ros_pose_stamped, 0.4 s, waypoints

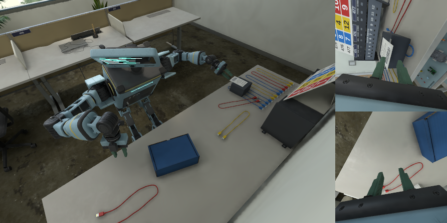R 531 -331 170, 16 -6 -99, 57 82 4, 40. L 373 669 80, 93 13 -34, -34 -4 -94, 30. Base. Camera 999 -352 912, -56 37 -74, 58 81 -4
right_pose: {position: {x: 0.5307, y: -0.3312, z: 0.1702}, orientation: {x: 0.297, y: 0.951, z: -0.006, w: 0.085}}
right_gripper: {position: 0.0396}
left_pose: {position: {x: 0.3733, y: 0.6689, z: 0.0798}, orientation: {x: -0.618, y: 0.539, z: -0.373, w: 0.435}}
left_gripper: {position: 0.0302}
base: {forward: 0.0000, left: 0.0000, turn_left: 0.000}

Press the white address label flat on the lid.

right_pose: {position: {x: 0.5314, y: -0.3307, z: 0.1702}, orientation: {x: 0.297, y: 0.951, z: -0.006, w: 0.085}}
left_pose: {position: {x: 0.3955, y: 0.6717, z: 0.0835}, orientation: {x: -0.618, y: 0.539, z: -0.373, w: 0.434}}
left_gripper: {position: 0.0154}
base: {forward: -0.0001, left: -0.0001, turn_left: 0.000}
